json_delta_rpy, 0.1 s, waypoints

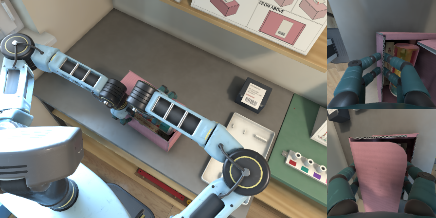R 446 -4 209, 45 -2 -89, -89 3 -45, 90, tips 19 -53 131, 19 53 131, -19 53 131, -19 -54 131. L 392 120 91, 19 0 -98, 98 -2 19, 0, tips 19 6 130, 19 -7 130, -19 -7 130, -19 5 130. Base. Camera 89 -206 940, 42 23 -88, 56 -83 5

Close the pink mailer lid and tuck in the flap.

{"right": {"position": {"x": 0.2, "y": 0.3, "z": 0.3}, "rotation": {"roll": 0.2, "pitch": 0.3, "yaw": 0.0}, "thumb": {"thumb_x": 0.6, "thumb_y": 0.8, "thumb_z": 0.2}, "index": {"index_x": 0.0, "index_y": -0.1, "index_z": 0.1}, "middle": {"middle_x": 0.0, "middle_y": 1.2, "middle_z": -0.1}, "ring": {"ring_x": 0.0, "ring_y": 1.6, "ring_z": 1.0}}, "left": {"position": {"x": 0.3, "y": 0.1, "z": 0.9}, "rotation": {"roll": 0.0, "pitch": -0.1, "yaw": 0.1}, "grip": 0.01, "thumb": {"thumb_x": 0.0, "thumb_y": -21.6, "thumb_z": -13.5}, "index": {"index_x": 0.0, "index_y": 32.0, "index_z": -22.0}, "middle": {"middle_x": 0.0, "middle_y": 32.8, "middle_z": -23.1}, "ring": {"ring_x": 0.0, "ring_y": -30.3, "ring_z": -22.5}}, "base": {"forward": 0.8, "left": -0.1, "turn_left": 0.0}}
